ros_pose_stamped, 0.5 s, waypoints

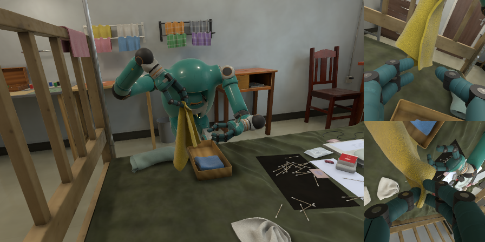R 636 -189 396, 14 57 -81, -57 71 41, 0, tips 0 -12 145, 12 5 148, -12 5 147. L 617 -53 228, 3 -99 -10, -96 -5 28, 30, tips 0 24 146, 12 -23 147, -12 -23 146. Base. Camera 1448 -365 597, -93 19 -32, 22 97 -6
right_pose: {position: {x: 0.6358, y: -0.1893, z: 0.3961}, orientation: {x: -0.267, y: 0.912, z: 0.269, w: 0.156}}
right_gripper: {position: 0.0001}
right_thumb: {thumb_x: 0.0000, thumb_y: -0.0119, thumb_z: 0.1455}
right_index: {index_x: 0.0115, index_y: 0.0054, index_z: 0.1478}
right_middle: {middle_x: -0.0115, middle_y: 0.0053, middle_z: 0.1469}
left_pose: {position: {x: 0.6172, y: -0.0530, z: 0.2282}, orientation: {x: 0.599, y: -0.436, z: 0.410, w: 0.531}}
left_gripper: {position: 0.0296}
left_thumb: {thumb_x: 0.0000, thumb_y: 0.0242, thumb_z: 0.1457}
left_index: {index_x: 0.0115, index_y: -0.0225, index_z: 0.1465}
left_middle: {middle_x: -0.0115, middle_y: -0.0226, middle_z: 0.1464}
base: {forward: 0.0000, left: 0.0000, turn_left: 0.000}

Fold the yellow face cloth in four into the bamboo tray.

right_pose: {position: {x: 0.6358, y: -0.1894, z: 0.3962}, orientation: {x: -0.267, y: 0.912, z: 0.269, w: 0.156}}
right_gripper: {position: 0.0000}
right_thumb: {thumb_x: 0.0000, thumb_y: 0.0006, thumb_z: 0.1406}
right_index: {index_x: 0.0115, index_y: -0.0059, index_z: 0.1427}
right_middle: {middle_x: -0.0115, middle_y: -0.0035, middle_z: 0.1431}
left_pose: {position: {x: 0.6172, y: -0.0530, z: 0.2282}, orientation: {x: 0.600, y: -0.436, z: 0.410, w: 0.531}}
left_gripper: {position: 0.0300}
left_thumb: {thumb_x: 0.0000, thumb_y: 0.0248, thumb_z: 0.1456}
left_index: {index_x: 0.0115, index_y: -0.0229, index_z: 0.1466}
